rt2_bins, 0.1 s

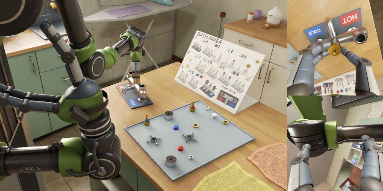R 75 -218 1464, -72 3 69, -69 2 -72, 126, tips 0 -75 146, 12 74 147, -12 74 147. L 329 638 979, -1 -2 -100, 12 99 -2, 22, tips 0 20 145, 12 -18 146, -12 -20 146. Base. Camera 219 -660 1666, 10 84 -53, 99 -11 0

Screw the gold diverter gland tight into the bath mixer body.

0 128 128 128 128 128 128 0 128 128 128 128 128 128 128 128 128 128 128 128 128 128 124 240 128 128 128 128 128 128 128 128 128 128 128 128
